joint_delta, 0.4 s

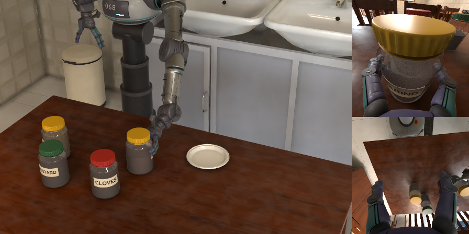R joints 136 -4 49 85 -34 -65 -33, 325 19 299, 0 0 -100, 0 100 0, 83, tips 0 -50 96, 8 49 97, -8 49 97. L joints 60 27 42 24 -74 37 116, 525 316 72, 96 -12 -26, -12 -99 0, 77, tips 0 43 97, 8 -45 97, -8 -45 97. Torso joints 366. Camera 1853 1108 1088, -77 -39 -51, -44 90 -2

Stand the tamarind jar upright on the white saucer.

R501500500501500501500500 L592592502664522497416485t500461496i500531501m500532501
